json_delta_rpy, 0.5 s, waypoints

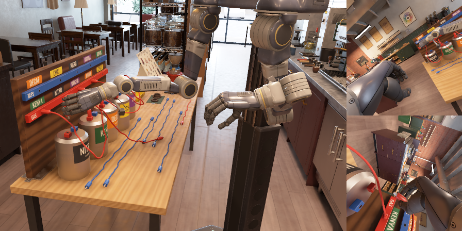R 668 -194 307, 77 -52 -37, 56 83 2, 12, tips 16 35 124, 22 62 126, 4 61 126, -13 53 122, -28 55 109. L 291 269 397, 37 -31 -88, -78 41 -47, 26, tips 15 -26 124, 21 -67 126, 4 -67 125, -12 -68 122, -28 -69 110. Base. Camera 742 943 734, -39 -84 -37, -91 40 4

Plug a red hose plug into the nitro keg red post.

{"right": {"position": {"x": 11.6, "y": -8.8, "z": -23.8}, "rotation": {"roll": -3.4, "pitch": -2.9, "yaw": 1.0}, "grip": 0.01, "thumb": {"thumb_x": 1.1, "thumb_y": 21.5, "thumb_z": -8.1}, "index": {"index_x": -1.3, "index_y": -15.1, "index_z": -5.5}, "middle": {"middle_x": 0.3, "middle_y": -9.2, "middle_z": -4.1}, "ring": {"ring_x": 0.0, "ring_y": -0.2, "ring_z": -0.1}, "little": {"little_x": 0.5, "little_y": -0.5, "little_z": 0.0}}, "left": {"position": {"x": -0.4, "y": -0.2, "z": 0.1}, "thumb": {"thumb_x": -0.2, "thumb_y": 0.4, "thumb_z": 0.0}, "middle": {"middle_x": -0.2, "middle_y": -0.7, "middle_z": 0.2}, "ring": {"ring_x": 0.1, "ring_y": -0.5, "ring_z": -0.5}, "little": {"little_x": 0.0, "little_y": -0.2, "little_z": 0.0}}, "base": {"forward": 0.0, "left": -0.2, "turn_left": 0.0}}
